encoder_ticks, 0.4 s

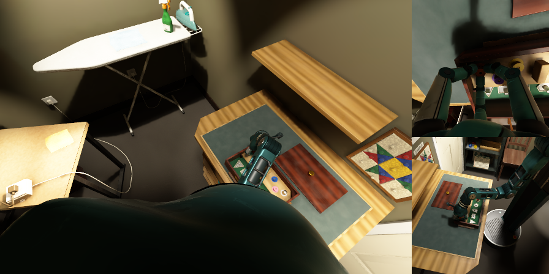R joints 8 12 94 18 -64 154, 529 -28 63, 9 2 -100, -96 -27 -9, 15, tips 0 -15 152, 14 8 152, -14 8 152. Torso joints 742. Base. Camera 91 29 821, 47 22 -86, 43 -90 0
2140,2180,3120,2258,1317,3803,15,0,-15,152,14,8,152,-14,8,152,742,0,0,2048

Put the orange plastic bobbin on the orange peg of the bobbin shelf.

2140,2179,3115,2259,1322,3801,0,0,-11,150,10,5,150,-9,2,149,742,0,0,2048
